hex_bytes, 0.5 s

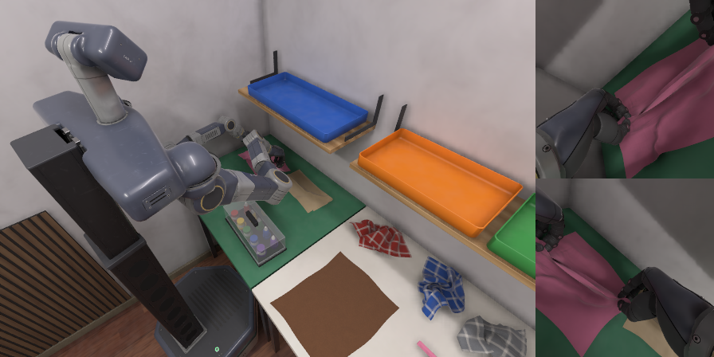R -19 860 988, 0 100 0, 76 0 65, 0, tips 16 42 123, 21 55 125, 4 54 125, -12 50 122, -28 52 110. L -129 900 1149, 1 100 1, -85 1 -53, 3, tips 16 -46 119, 21 -58 125, 4 -71 123, -13 -65 122, -28 -67 110. Base. Camera 915, -4 69 72, 100 6 0

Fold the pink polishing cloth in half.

800800800800800800FFF800800800800800800800800800800800800800800800800800800800800800E427EE8BD8518067A78358007E881480082C80080581E800800800800
